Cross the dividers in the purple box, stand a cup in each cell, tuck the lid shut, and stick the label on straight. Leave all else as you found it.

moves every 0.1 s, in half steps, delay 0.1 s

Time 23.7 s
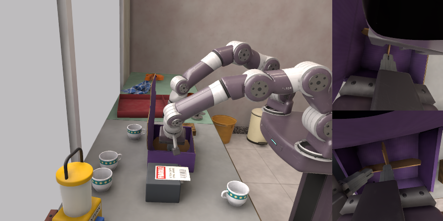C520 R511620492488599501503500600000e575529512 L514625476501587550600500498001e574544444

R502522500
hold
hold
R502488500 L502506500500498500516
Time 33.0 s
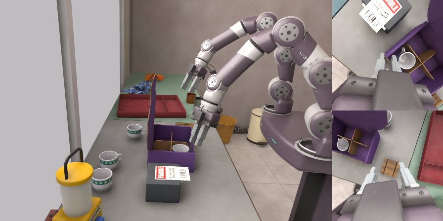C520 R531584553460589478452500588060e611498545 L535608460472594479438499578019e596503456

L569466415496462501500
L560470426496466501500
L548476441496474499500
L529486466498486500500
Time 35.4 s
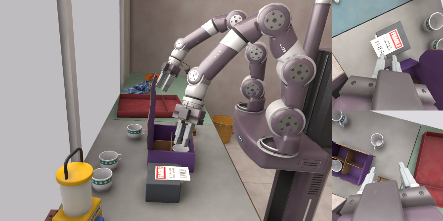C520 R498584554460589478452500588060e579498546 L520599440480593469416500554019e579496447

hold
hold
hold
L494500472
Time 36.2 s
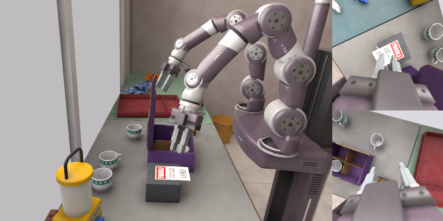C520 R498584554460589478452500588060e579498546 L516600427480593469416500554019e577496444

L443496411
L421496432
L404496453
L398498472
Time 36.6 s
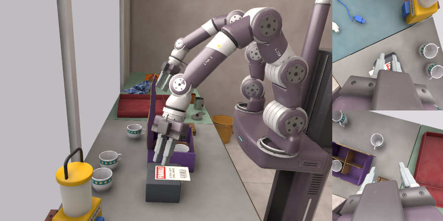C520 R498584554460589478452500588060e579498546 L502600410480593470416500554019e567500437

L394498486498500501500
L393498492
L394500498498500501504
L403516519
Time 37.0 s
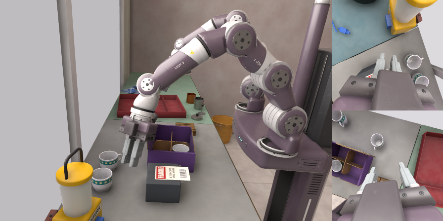C520 R498584554460589479452500588060e579498546 L479600407481593469416501554019e551509434

L420532543499500504507
L449548568
L477554581500500502504
L493550576
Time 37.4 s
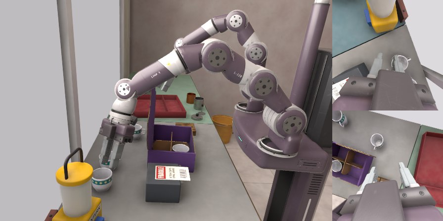C520 R498584554460589479452500588060e579498546 L464608417481593468416501554033e538522438

L498540561
L501522533
L501506513
hold
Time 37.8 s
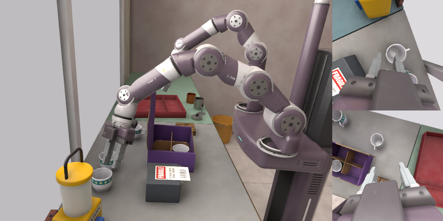C520 R498584554460589478452500588060e579498546 L464615428480593468416501553033e535527444

hold
L496516489
L488534479
L487546476
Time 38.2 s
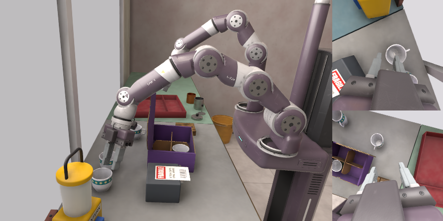C520 R498584554460589478452500588060e579498546 L463618427480593468416500554033e535528444

L490546481
L496544491
L500536498
L502520500
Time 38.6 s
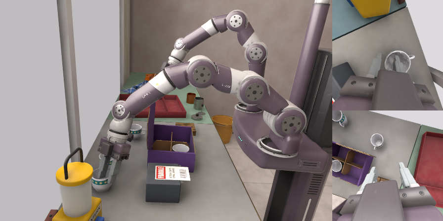C520 R498584554460589478452500588060e579498546 L461628424481593468416501554033e531535442

L502506500
hold
L502498500500500500466
hold
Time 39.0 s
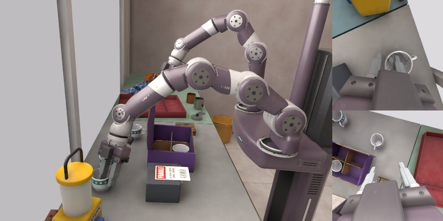C520 R498584554460589478452500588060e579498546 L461630424480593468416500554033e530537442

hold
L504500499
hold
hold
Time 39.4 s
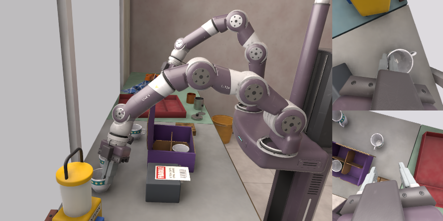C520 R498584554460589478452500588060e579498546 L461629424480593468416500554007e530537442

hold
R489498510509504504500 L502474499
R479498520521508507500 L502444499
R471498528528510511500 L501414496500502500500
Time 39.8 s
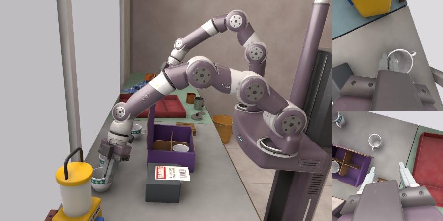C520 R497584554459589481453497588060e579498546 L461628424480593468416500554007e530536442

R466498531532512514500 L505404487
R460496532533512516500 L509414459502506500500
R454494528533512518500 L518434432502512500500
R448490521531506524500 L540454425500516498500
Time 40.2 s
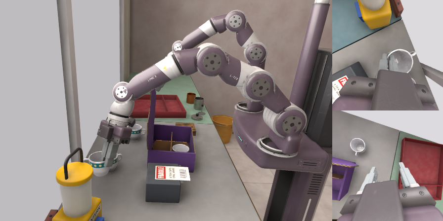C520 R490584561451587504462474588060e577498544 L462610420479593469417500556007e536526440

R442486513526500529500 L564472437500518498500
R440484502521494534500 L586484465500518498500
R440484494517488535500 L598492494500516498500
R441488482511480533500 L604496510500516498500
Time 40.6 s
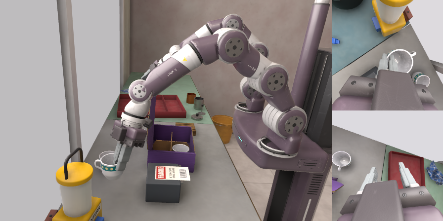C520 R477582564435573521470450581060e573503542 L474604407476593473425500566007e547514433

R443492472505476532500 L606498514500516498500
R449498462500470527500 L603500524500518498500
R455504455497466522500 L599500535500518498500
R462510450492464515500 L588498553500518498500
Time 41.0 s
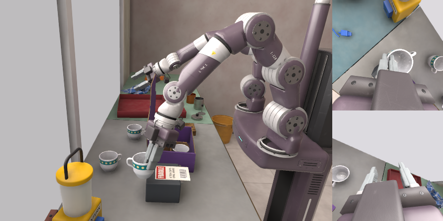C520 R464581558418556511469440574060e572515542 L496603410473593477434500576007e562503434

R469516450490464508500 L576498571502520499500
R479524448490462500500 L560500588502520499500
R489530448490462491500e471502512 L545500599502518499500e532484532
R497536452489466485500 L529500603502518500500
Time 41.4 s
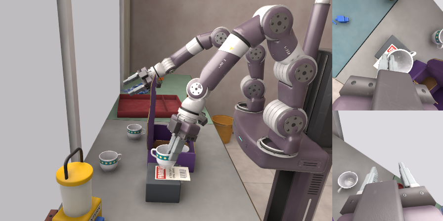C520 R457585547416552485453443567060e563516545 L512603424470594481446500584007e576498440

R500540455490468481500 L522500608502518500500
R505542460491470477500 L520500607502516500500
R511544463494472474492 L520500609502516500500
R515544471497474470500 L520500609502518500500
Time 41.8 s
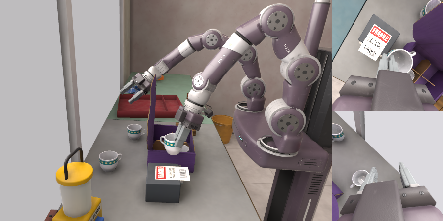C520 R457594537432562461429457556060e554519547 L518603449467593484458501591007e580496446

R518544475499478469485 L520500607502518500500
R521546480501482467500 L518500609502518500500
R522544485506486466494 L518500607502516500500
R523542489506486464500 L520498607502516500500
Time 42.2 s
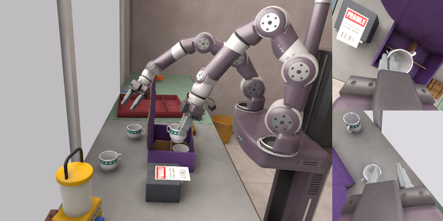C520 R460605532455575452413476544039e546524548 L521603471465593488470501595007e582498453

R525542491506486466495 L520498609502518500500
R523538491505488470500 L520504607502518500500
R516530491505490477500 L519512597502514500500
R510516494504494484500 L512528562502510500500
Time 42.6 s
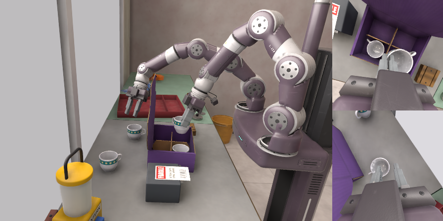C520 R465613530479585452406496535034e539531548 L525604493464593492482501598007e581500462

L506542528
L503530507
L504510501
hold
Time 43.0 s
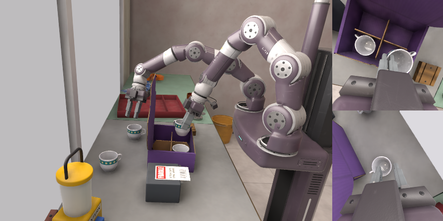C520 R465615530484587453406501533034e536534547 L526611499464593494485501599007e578504469

R502498499
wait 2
R502496499
R505496497
hold
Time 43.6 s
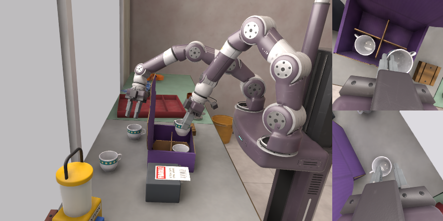C520 R466615530484587453406500533034e537534547 L526611499463593494485500599007e578504469

hold
hold
R498506500500510500500 L497516495504502501500
R497514497500520500500 L496536493506504501500
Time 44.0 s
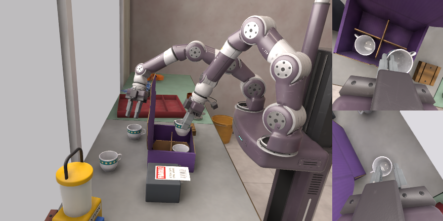C520 R466615530483587453406500534034e537533547 L526611499463593494485500599007e578504469

R495520497500528500500 L498548491
R493526496500532500500 L499550494502502500500e478530515
R495534497502530500500 L503550495502502500500e479530518
R495538497502526500500 L503544497
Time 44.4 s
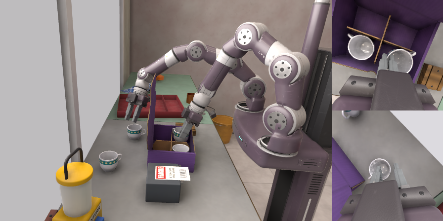C520 R464619529475587457414501551034e537533546 L525620498463593497487498599007e574509471

R499540498500516500500 L502534499
R500536498500506502500 L502522499
R502524500 L502512499
hold
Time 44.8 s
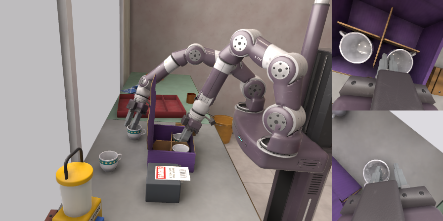C520 R463629529470587460421500561034e536536545 L525629498463593498487497599007e572515474

L502502499
R500498498500500500466 L502502499498500500512
hold
hold
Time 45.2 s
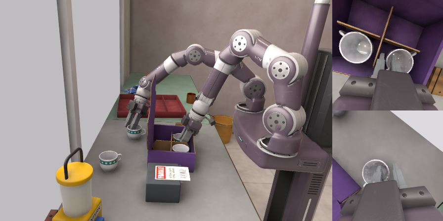C520 R463629529469587460421500561013e536537545 L525629498463593497487498599019e572515474

hold
hold
hold
R502472499 L500474498
R502440500 L500448498
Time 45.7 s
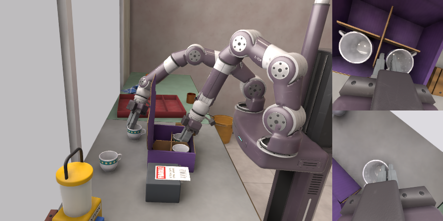C520 R463629529470586460421500561008e536537545 L525629498463593497487498599019e571515474

R504410501 L501432494
R504398507 L498432483498502500500
R505406532500506498500 L486450454495508497500
R506428561501514496500 L473472422492512492500
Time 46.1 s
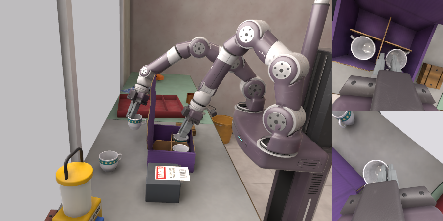C520 R464613530469586461421500561008e541527545 L525616496463593497488498599019e575506469

R509458586501518496500 L466488406492512492500
R514484600503522497500 L466496400490514491500
R529494603503526497500 L465500395490516491500
R548496593503528497500 L465500395492516492500
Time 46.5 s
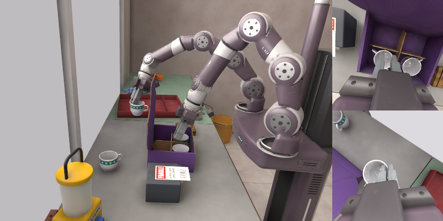C520 R465603547466588466429501571008e546522551 L518613478468595496498504600019e572502460

R573498566502528499500 L466500398494516492500
R596498539502528499500 L465498395496518493500
R604498510503526497500 L464498397499520494500
R607498492503524497500 L464498397501520494500
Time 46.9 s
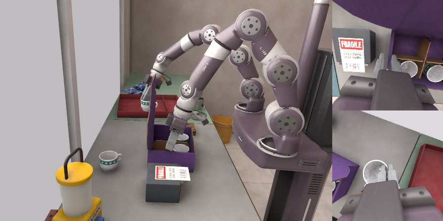C520 R480603562460588474446500584008e557513556 L511613457474597496511507599019e565500450

R606500477500526498500 L463500395502522492500
R599500463500526498500 L462500399502522492500
R581500441500528500500 L453500403503526495500
R560500419498530500500 L442502415504530499503
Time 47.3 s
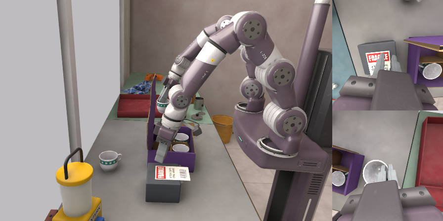C520 R501603558457589483463499593008e573503549 L503613436480598503527503596019e559503438

R528500404498528500500 L424502447507534504500
R505498400498526501500 L410502481511536507504
R492500418498520501500 L424502509510530509500
R489498440498512501500 L445502524508520510500
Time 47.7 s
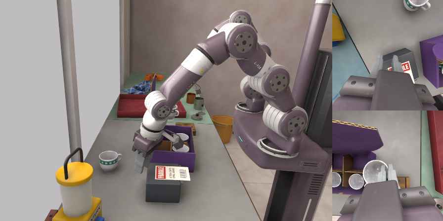C520 R508603539453588494484499599008e579498539 L487613424481597514550497586026e549512429

R491496449497510503500 L457500533506516512500
R491494451497510503500 L459500534506514510503
R488498446498510501500 L454500539506516510500
R483502439500512502500 L449500544508518510500
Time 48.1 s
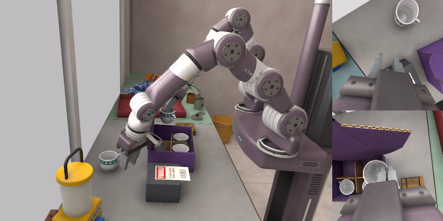C520 R505603527451587497493499600008e575496533 L476614430478595522562496579029e543517429

R483504439500514500500 L448500547507518512503
R492516453498510500500 L439500558509520514500
R499536477 L429500568511524515500
R499536494 L429500566511524515500
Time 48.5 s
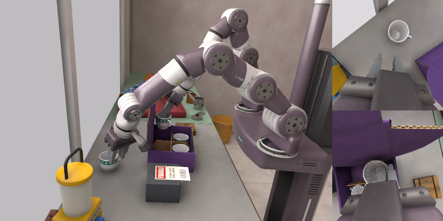C520 R502605515450587501502499600008e570498526 L464614440474592531572498569032e537524431

L440500556509520512500
R504500501 L465498535506514510500
L488498516
L499498504501500502500
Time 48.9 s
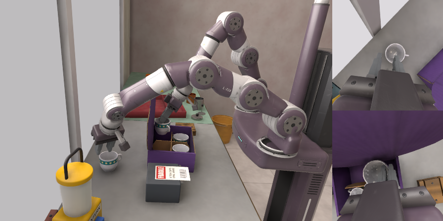C520 R502610514450587501502500600008e567500524 L451615451472587540582500557032e530535434

L502498500
hold
hold
hold
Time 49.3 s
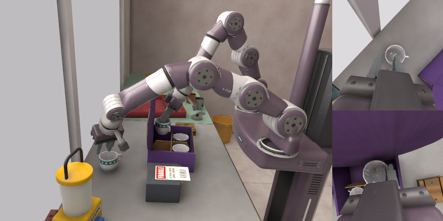C520 R502610514450587501502500600008e567500524 L451615452471587541582500557032e530535434

R501498504500502500500
hold
hold
hold
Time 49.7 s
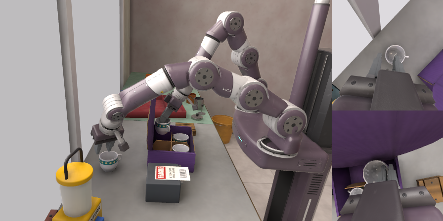C520 R502610515450587501503500600008e567500524 L451615452471587541582500557032e530535434

R500518498498496500500
R499538494496494499500e480532497 L501500502e496502499
R497548493496494499500 L493514513500504500500
R501550496 L485532521500506500500
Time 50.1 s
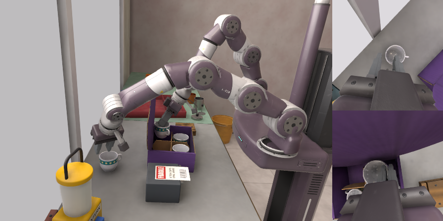C520 R501614514451587499500501600008e564504524 L451615452471587541582500557032e530535434

R500550498498498500500 L482542523500506500500
R502546499 L488546518500504500500
R504534501 L496542509
R504522501 L499538504
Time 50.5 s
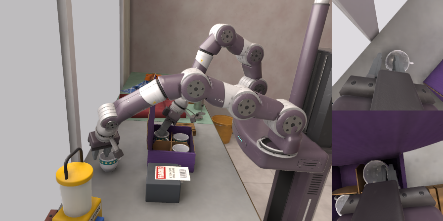C520 R501626513451587497499502600008e560513523 L447624456474587542584500554032e526544436

R502510500e515524506 L502520500e494518501
Re515518506
R504504501 L502498500
R504506501500498498511 L500500500500500500468
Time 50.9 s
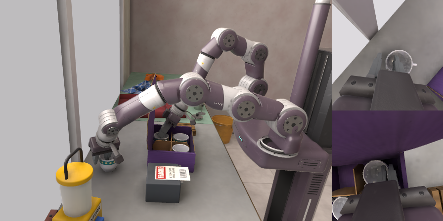C520 R501628513450587497499503600008e562517524 L447629456473587542584500554032e525548436

hold
hold
hold
hold
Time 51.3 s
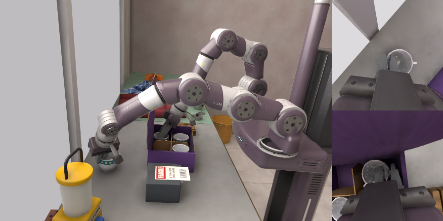C520 R501629513451587496498503600019e562517524 L447629456473587542584500554009e525548436

hold
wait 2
R502472500 L501470502
R501446502 L502440500
R501428504502500500500 L506410493498498500500
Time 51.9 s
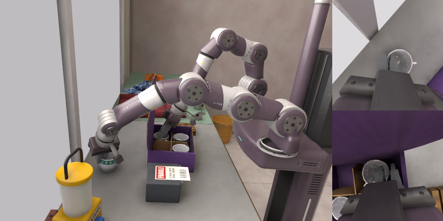C520 R501629513451587497498503600019e563516524 L447629456474587542584499554009e525547436

R502426511506502501500 L513402480497492497500
R500440527516502502500 L524422458494484492500
R500456545525504500500 L533452438491476488500
R500464562532504495500 L540470423490470483500
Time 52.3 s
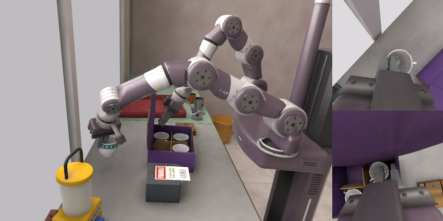C520 R501613516450587502499497600019e565503525 L449610451473588538581500559008e530534435

R501464574536504488500 L549480415486464482500
R504464579532500479500 L559486413483462484500
R509466578522498468500 L569488422485460486500
R508466572510492465500 L582490437484458488500
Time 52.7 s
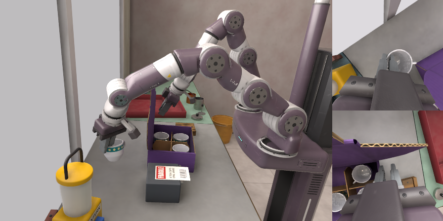C520 R501606528456587521500477597019e568499527 L457605436475594525566498575008e537523431

R507466567496484466500 L597492453485458492500
R506468563484478474500 L605492471486460497500
R504470554475474482500 L609494488488462499500
R500472545473472494511 L610496503489462504500
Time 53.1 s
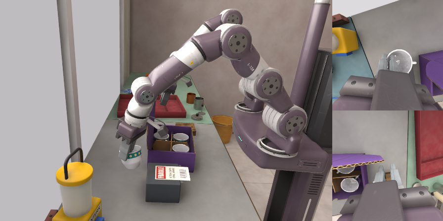C520 R502598545478596517483479596019e569498536 L478604423475597505537504593008e550509431

R497472540474470504500 L607498517490462506500
R495474538476470515520 L596498537494462509500
R494476534479472522500 L580498562497462512500
R493478529482474527513e508500518 L556498585503464515500e551488545
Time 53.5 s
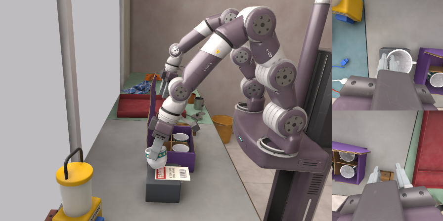C520 R502592554476597493462497593044e572497545 L500603426470595491509513599008e565498437

R494480527483474529500 L526498600507470516500
R494478525483476529509 L505498610509474516500
R497480522486480525500 L491498611510478517500
R496486516490486518500 L485502609510480517500
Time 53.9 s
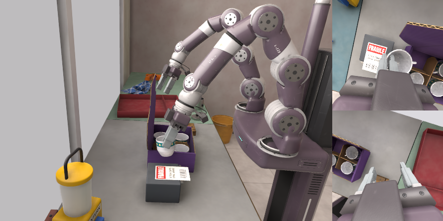C520 R500588559462589476448501585066e574497551 L507603443463592484487511598008e573497447

R501492506496492509500 L483504609510480517500
L486514587509484514500
L493534550506492510500
L500540518505498505500
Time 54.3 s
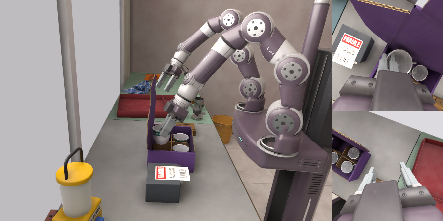C520 R499586562455583467440500580066e575497554 L503604468454587483469502595008e572503457

L501524504
L502506500
hold
hold
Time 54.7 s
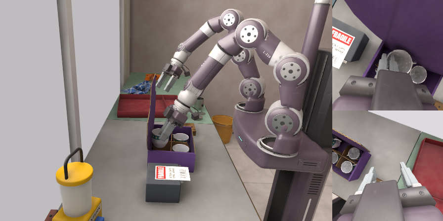C520 R500586562455583467440500580066e575497554 L503610470452587484468500595008e570507459

hold
R500498498
R501498496
hold
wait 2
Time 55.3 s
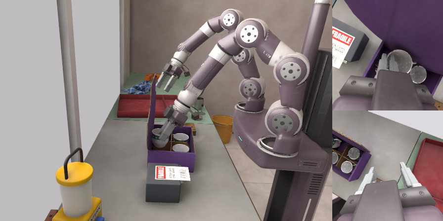C520 R499586562455583467440500580066e575497554 L503610470452587484468500595008e570507459

L499518496
L495538495500498498500
L497548495
L499550498
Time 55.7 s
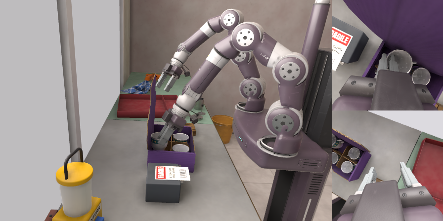C520 R500586562455583467440500580066e575497554 L502614470453587484468500595008e567509460

L500550498
L502546499
L502534499
L502524499502500500510
